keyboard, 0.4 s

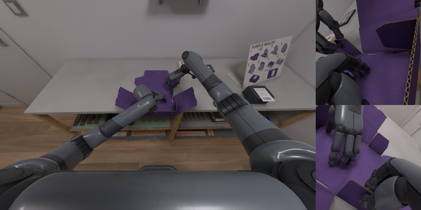R 109 545 547, 0 100 0, -100 0 2, 0, tips 21 42 123, 24 55 120, 6 56 119, -15 75 121. L 5 588 412, -1 100 0, -69 0 -73, 96, tips 17 13 122, 29 -106 123, 6 -107 125, -18 -107 121. Base. Head 0 55. Camera 1406, 0 82 58, 100 0 0

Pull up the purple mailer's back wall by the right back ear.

R> r11 s19 i2 L> f1 middle 0 -1 -1
